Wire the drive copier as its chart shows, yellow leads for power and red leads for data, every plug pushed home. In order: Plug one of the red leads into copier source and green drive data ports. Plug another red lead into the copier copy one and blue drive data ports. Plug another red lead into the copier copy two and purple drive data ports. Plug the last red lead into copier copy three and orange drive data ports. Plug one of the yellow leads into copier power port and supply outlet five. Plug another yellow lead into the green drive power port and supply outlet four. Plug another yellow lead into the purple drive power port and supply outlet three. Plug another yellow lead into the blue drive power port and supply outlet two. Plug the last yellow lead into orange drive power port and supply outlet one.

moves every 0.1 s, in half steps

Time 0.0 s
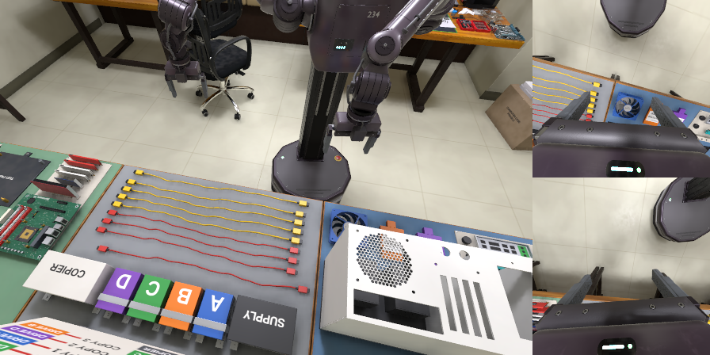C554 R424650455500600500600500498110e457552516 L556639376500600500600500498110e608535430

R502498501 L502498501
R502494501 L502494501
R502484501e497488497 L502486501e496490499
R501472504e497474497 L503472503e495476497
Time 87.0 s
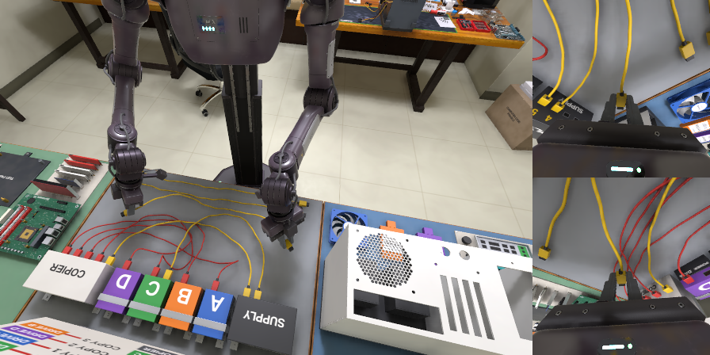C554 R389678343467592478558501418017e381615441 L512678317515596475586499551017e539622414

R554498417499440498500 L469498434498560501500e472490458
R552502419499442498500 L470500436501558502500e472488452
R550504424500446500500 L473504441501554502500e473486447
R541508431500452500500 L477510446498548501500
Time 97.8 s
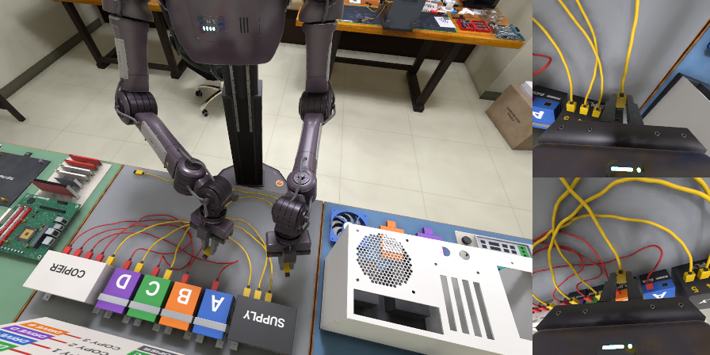C554 R458679312483592465590501456017e404615397 L511679301501596471600500503017e534620405

R574510436499468498500 L485510454498532501500
R561516444499472498500 L486514458498528501500
R546518450499478498500 L489516461500522500500
R533516454499484498500 L490516463500516500500
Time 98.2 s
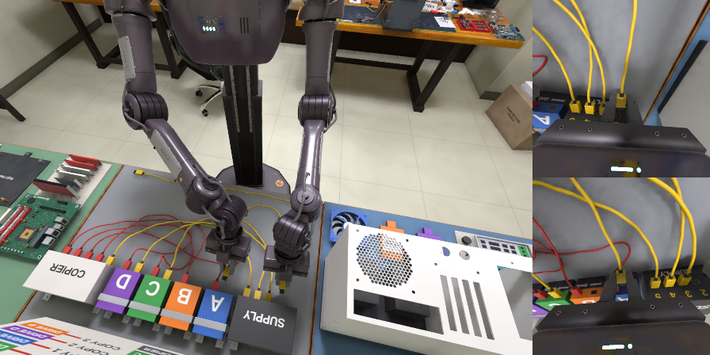C554 R470682300489592463596501473017e417608385 L509682292496596472599500485017e532615394

R519512464499488498500 L492512471500510500500
R508506477 L494506479498506501500
R501502489498498501500 L495500489
R499498496 L497496497
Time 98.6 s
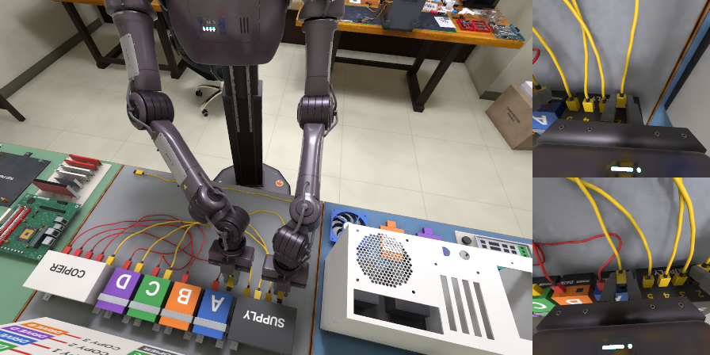C554 R473684294492592462598500479017e423603380 L507684286494596471598500479017e531611388

hold
hold
hold
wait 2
R495498504
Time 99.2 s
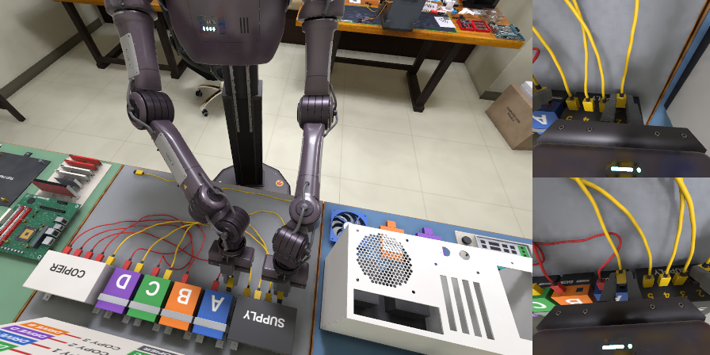C554 R473684293492592462598500479017e423603380 L507684286494596471598500480017e531611388

L497496503
hold
hold
hold
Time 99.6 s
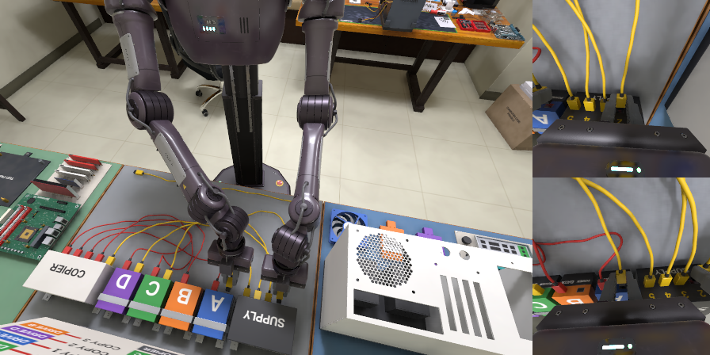C554 R472684293492592462598500479017e423603380 L507684286494596471598500480017e530611388

R498496499 L498498501
R496496495 L497498497
R495496491 L496496493
R495498489 L497496488
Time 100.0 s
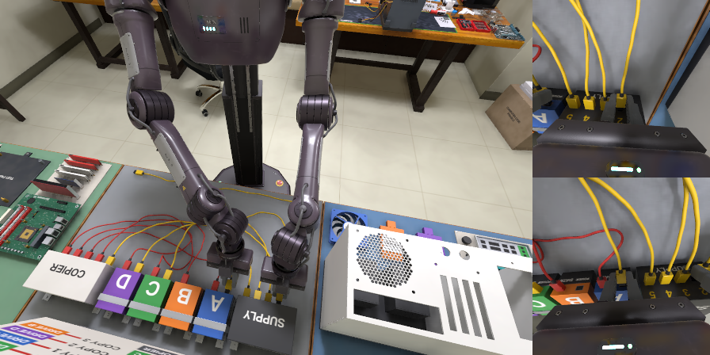C554 R472684292492592462598500479017e424602379 L507684284494596471598500480017e530610386

R494498487 L496498485
R493498481 L495496481
R492498477 L494498479
R492498477 L494498477
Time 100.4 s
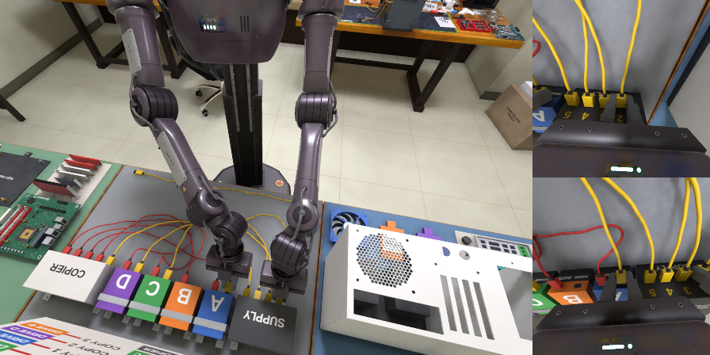C554 R472684290492593463598501480017e427600377 L506684283495596473598500479017e528606382

hold
R492498479 L495498481
hold
R494498487
hold
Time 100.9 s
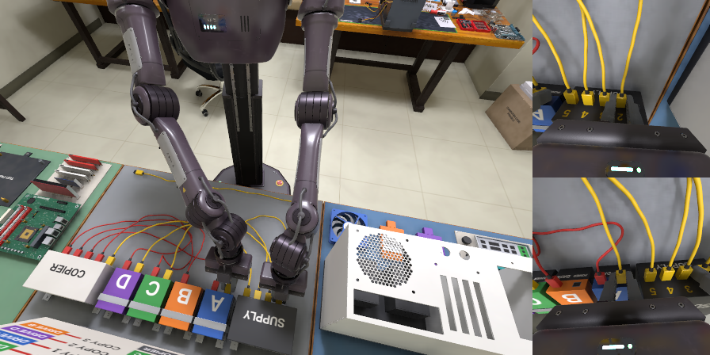C554 R471684289492593463598501480017e428598376 L506684282495596473598500479017e528604380

R496498495 L496498495
R497500503496500499510 L499498502498500501510
R497498503498500499505 L499498502498500501505
R497498503 L497498503
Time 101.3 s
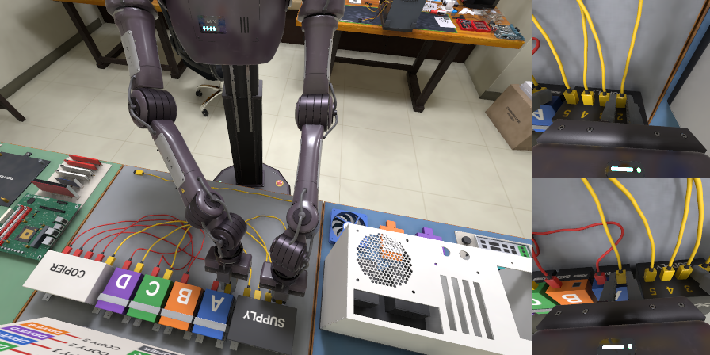C554 R471684289492592463598500480017e426600377 L506684282494596472598500479017e528606382

hold
hold
hold
L497496505
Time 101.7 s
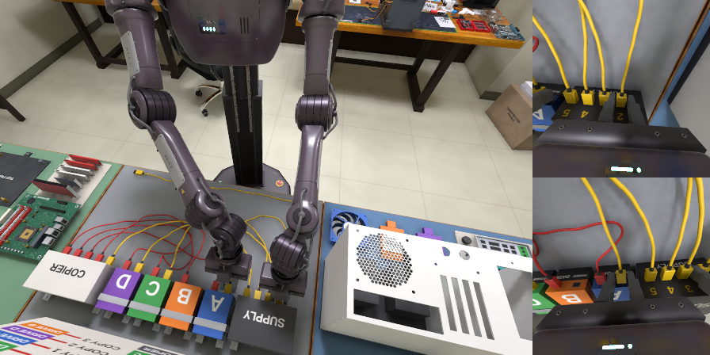C554 R471684289492592462598500479022e426600378 L506684281494596472598500479021e528607382

R497488505 L497486505
R496476507498502501500 L500474506
R484462519500508500500 L500458516500494500500
R469456538500514500504 L504454530500486500504
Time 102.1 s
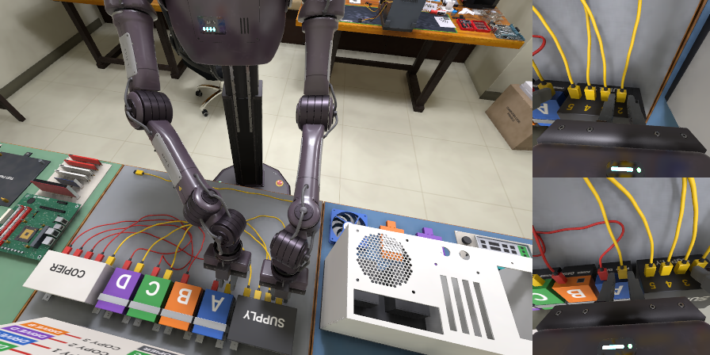C554 R470680291491592462597500477022e421603379 L506679283495596471598500481022e529609385

R446466559500524500500 L511468547500476500500
R428482578500532500500 L516482560500468500500
R421494588500536500500 L519494567500464500500
R417500591500538500500 L520498567500464500500
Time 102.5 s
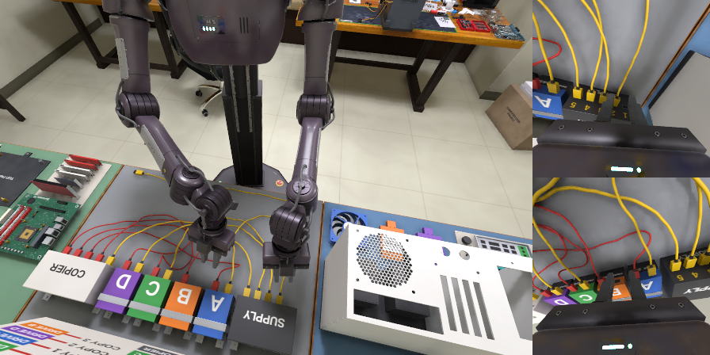C554 R456674306483592465590500456026e407613393 L509674295501596471600500504026e532617398

R417502591501538502500 L519500567500464500500
R417502589501538502500 L519500569500462500500
R417500589500540500500 L521502569502462499500
R417500591500540500500 L520500567502462499500
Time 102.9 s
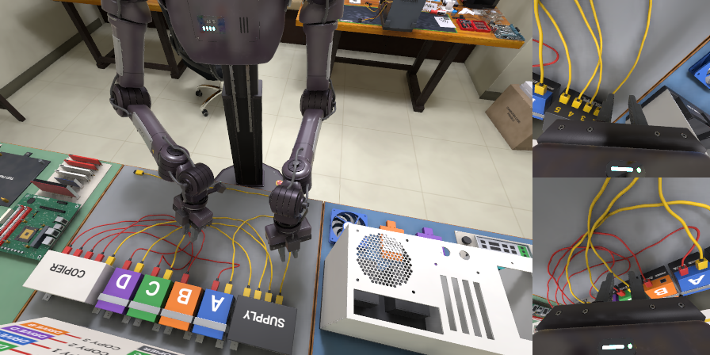C554 R438674325474592471574499432026e394618410 L514675309509596472595500532026e537621411

R417502591502538501500 L519500567500462500500
R417502591502538501500 L521500569500462500500
R417500591501538502500 L521500569500464500500
R419500591501538502500e464488580 L519500567499464498500
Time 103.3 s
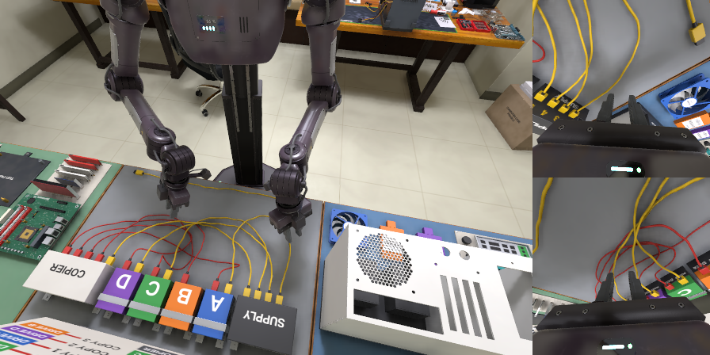C554 R422675343468592479554500416026e384617428 L518675322515596475584500554026e544622421

R419500591500538500500e471484583 L519500567501462498500
R419500591500538500500e473478584 L520500567500462500500
R419500591501538502500e478472585 L521500569500464500500
R419500591501538502500 L521500569500464500500
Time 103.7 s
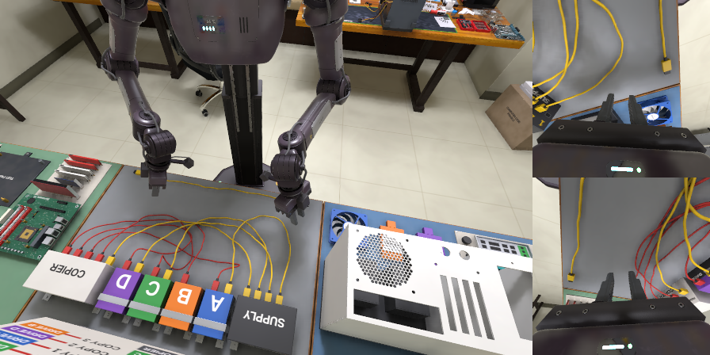C554 R402675365463592490525500403026e377612448 L523675339523596481562500578026e553621428

R419504589501538502500 L520504567500462500500
R421510588501538502500 L519510567500462500500
R422526586500538500500 L519526567502464499500
R427542582500534500500 L519542563502466499500
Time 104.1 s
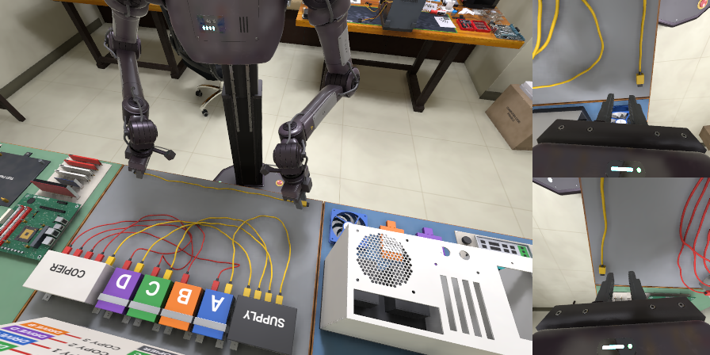C554 R384678385462592502495500400026e379604467 L527678354527596489538500593026e559618434

R440546568501528502500 L516548552500472500500
R456540550501522502500 L512542536500480500500
R474526528501512502500 L506526521500488500500
R489512513 L503510510
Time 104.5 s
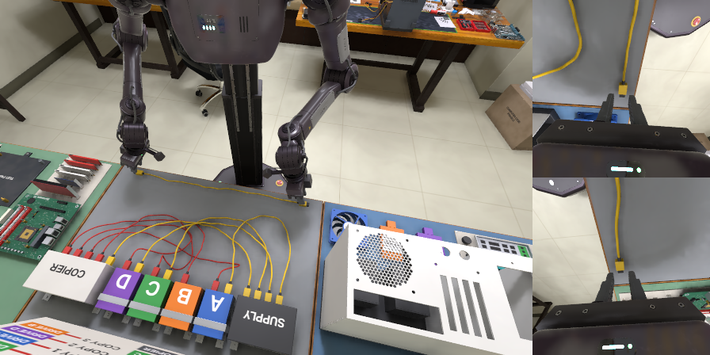C554 R374686396462592508479500402026e382602474 L529686362529596494522500598026e559618439

R497502505500500500500 L501502504
hold
R502498501
hold
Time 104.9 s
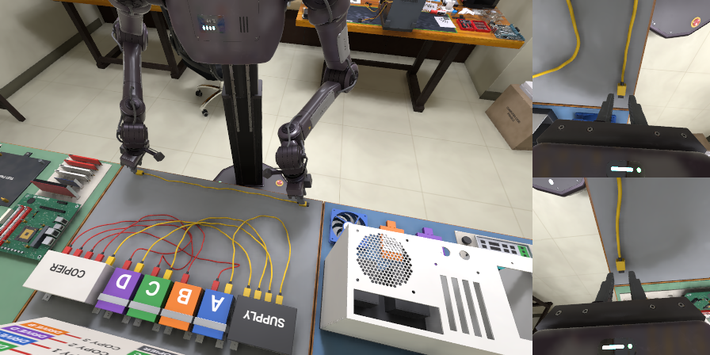C554 R374687396462592509479500402026e382601474 L530687363529596494522500598026e559617439

hold
hold
R502500501 L502500499
R504500501
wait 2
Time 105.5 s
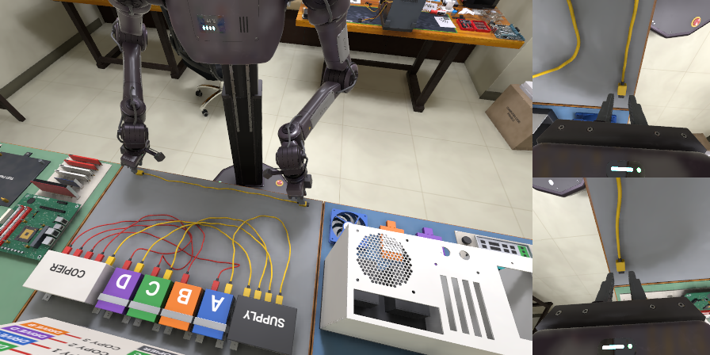C554 R374687396462592509479500402026e382601474 L530687362529596494522500598026e559618439

L501500502
hold
R501506502 L501506502
R501516502 L502518501
R502526501 L503528503500498500500
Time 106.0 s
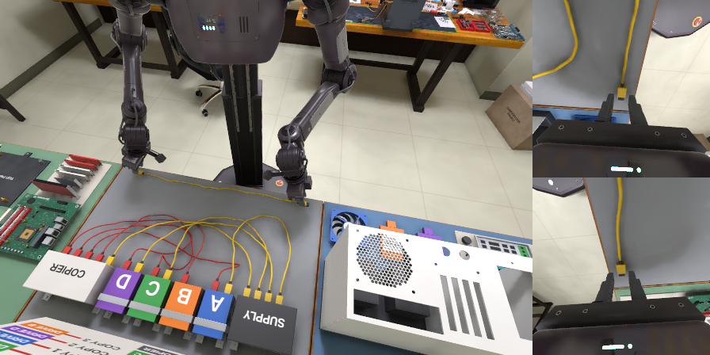C554 R374690396462592509479500402026e382602473 L530690362529596494521500598026e558618440

R502530499 L501532504
R500526500 L501528502
R501516502 L500518500
R502508501498500501474 L501508502500500500474
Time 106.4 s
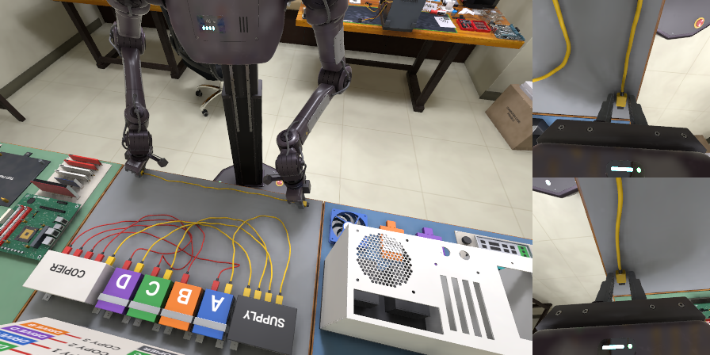C554 R374695396462592508479500402026e381603471 L530695362529596494521500598026e554619440

hold
R501500502500500500500 L501500502
hold
hold
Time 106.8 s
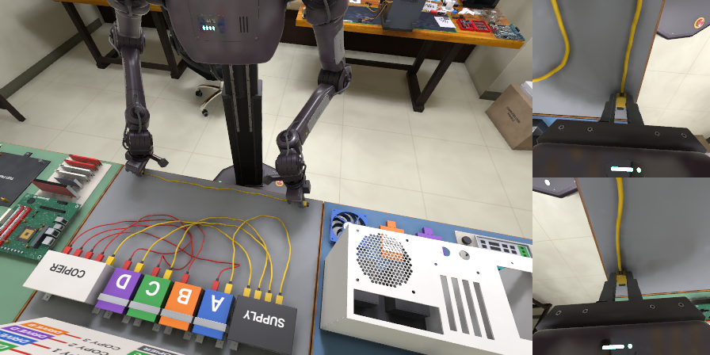C554 R374695396462592508479500402017e380603471 L530695362529596494521500598017e554619440

hold
hold
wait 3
R502480499 L502480499
R509456493500496500500 L501458496500504500500
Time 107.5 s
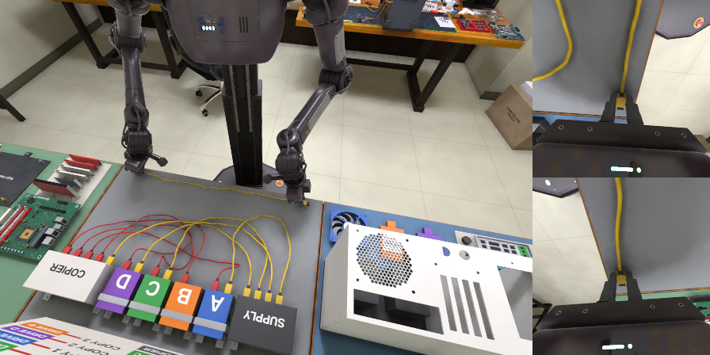C554 R374692396462592508479500402017e381603471 L530692362529596494521500598017e555619440

R526432474500486500500 L497434480500514500500
R543422453500476500500 L491422461500526500500
R561442427500464500500 L490440442500536500500
R575470411500456500500 L489470430500542500500
